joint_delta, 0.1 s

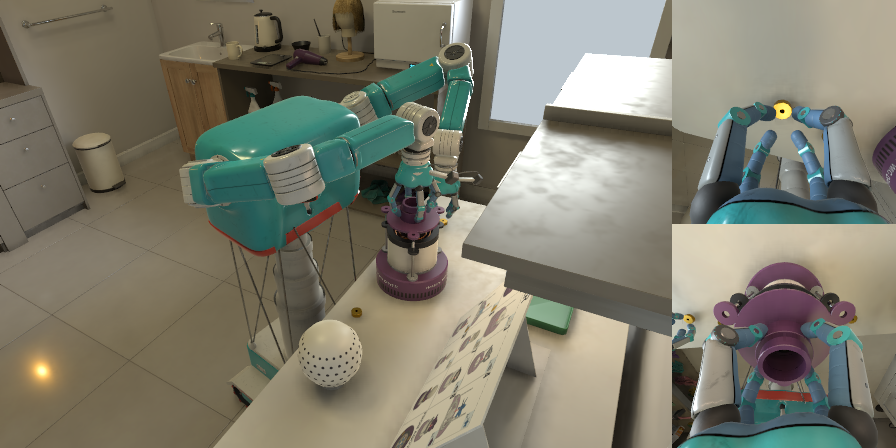R joints 112 25 -74 81 -70 93 29, 426 26 204, -1 0 -100, -63 -77 0, 52, tips 0 -32 123, 32 0 123, 0 34 123, -33 0 123. L joints 108 77 -112 131 -85 62 56, 359 279 47, 1 0 -100, 97 -23 1, 29, tips 0 21 123, 21 0 123, 0 -21 123, -21 0 123. Torso joints 346. Base. Camera 945 -754 783, -59 59 -55, 74 67 -6

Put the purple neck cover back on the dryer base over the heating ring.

R497501498504498497501485t500518493i475502490m499474490r525502490 Lt500500500i500500500m500500500r500500500 B500500500
